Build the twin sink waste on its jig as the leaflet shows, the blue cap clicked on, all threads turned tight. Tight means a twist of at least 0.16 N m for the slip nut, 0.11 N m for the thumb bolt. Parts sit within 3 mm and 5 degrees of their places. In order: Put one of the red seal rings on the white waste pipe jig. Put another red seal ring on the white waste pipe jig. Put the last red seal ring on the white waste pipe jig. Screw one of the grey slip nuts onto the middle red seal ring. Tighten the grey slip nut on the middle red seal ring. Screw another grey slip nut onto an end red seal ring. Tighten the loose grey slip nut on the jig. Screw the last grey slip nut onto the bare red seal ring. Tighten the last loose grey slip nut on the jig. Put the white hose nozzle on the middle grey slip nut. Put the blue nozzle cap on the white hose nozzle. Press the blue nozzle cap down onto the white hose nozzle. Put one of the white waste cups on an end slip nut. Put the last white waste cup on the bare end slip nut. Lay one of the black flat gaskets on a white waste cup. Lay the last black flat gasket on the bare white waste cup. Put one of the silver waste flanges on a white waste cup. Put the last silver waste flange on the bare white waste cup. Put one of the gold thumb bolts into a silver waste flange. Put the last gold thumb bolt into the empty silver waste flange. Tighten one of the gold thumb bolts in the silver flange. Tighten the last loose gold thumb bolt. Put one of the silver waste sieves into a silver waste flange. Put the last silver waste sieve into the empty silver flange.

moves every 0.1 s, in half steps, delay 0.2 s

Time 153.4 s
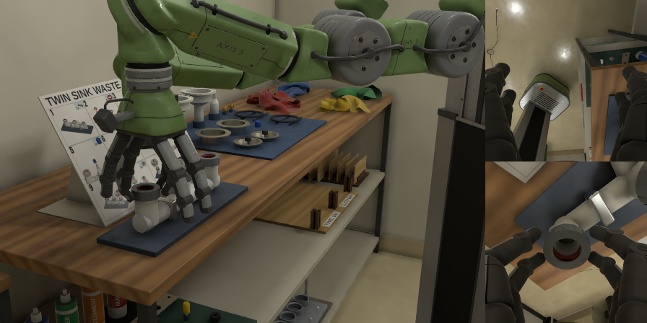C518 R453598510500600500577500563055t518464647i518535646m482535647r482465647e521536549 L471570429500600500418500557126t518574647i518426647m482426647r482574647e541523460

R503498503500396500500
R503498503500396500500
R501498504500396500500
R503498501500396500500
R503498501500396500500
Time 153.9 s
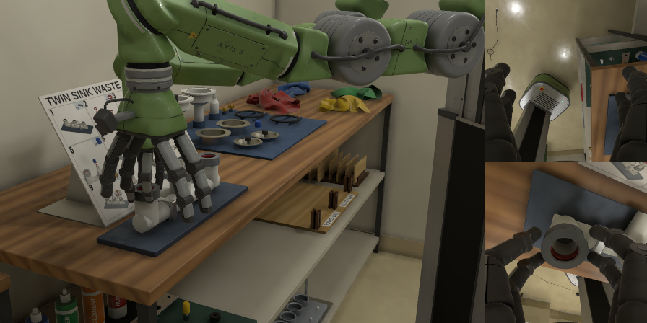C518 R453598511500600501491499600055t518464647i518535646m482535647r482465647e521534549 L471570429500600500418500557126t518574647i518426647m482426647r482574647e541523460

R503498503498396501500
R503498503500406500500
R503498503500422500500
R503496501500444500500t500505500i500495500m500495500r500505500
R503500503500466500500
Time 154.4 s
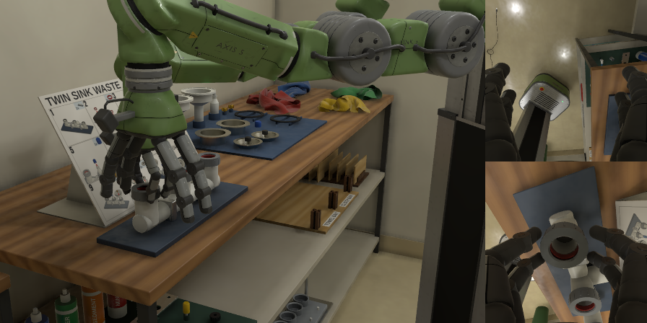C518 R453598510500600500417500555055t518464647i518535646m482535647r482465647e521530549 L471570429500600500418500557126t518574647i518426647m482426647r482574647e541523460

R503498501500484500500t500505500m500495500r500505500
R503498503t500505500i500496500m500494500r500505500
Rt501500500i500496500r500505500
Rt500501500i500500501m500499500r500501500
Rt500506498i500494499m500493498r500507498
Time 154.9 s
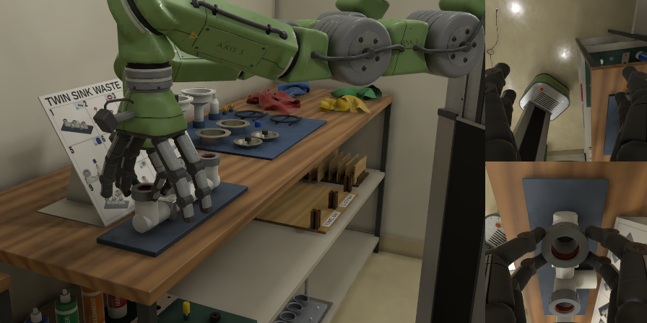C518 R453598510500600500409500541045t518469647i518530647m482528647r482470647e521530549 L471570429500600500418500557126t518574647i518426647m482426647r482574647e541523460

Rt500511497i500488497m500487496r500514496
R501498504500504500500t500513497i500484495m500484495r500518495
R501498504498522501500r500516496
R501498504498544501500
R501496504500574500500
R501496502500598500500
R501498502500608500500
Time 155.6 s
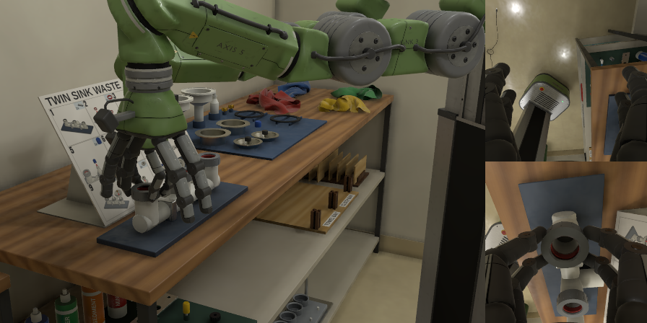C518 R453598510500600500421500561041t519470646i518527646m482526646r482472646e521531550 L471570429500600500418500557126t518574647i518426647m482426647r482574647e541523460

R501498502501610502500
R499496503501610502500
R499496503500610500500
R499498504500610500500
R499498504501610502500
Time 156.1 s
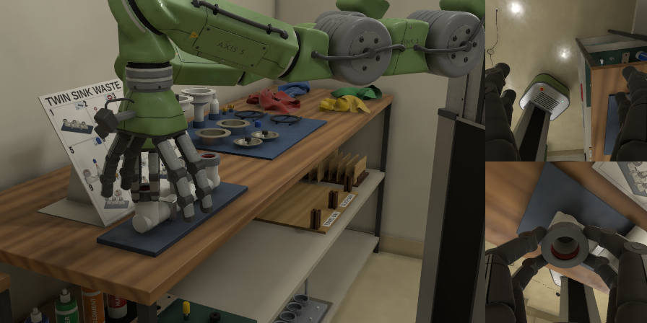C518 R454598510500600500509500600041t519471646i518527646m482526646r482472646e521535549 L471570429500600500418500557126t518574647i518426647m482426647r482574647e541523460

R497496505501610502500
R497496505500610500500
R497498505500610500500
R498498507500610500500
R498496507501610502500
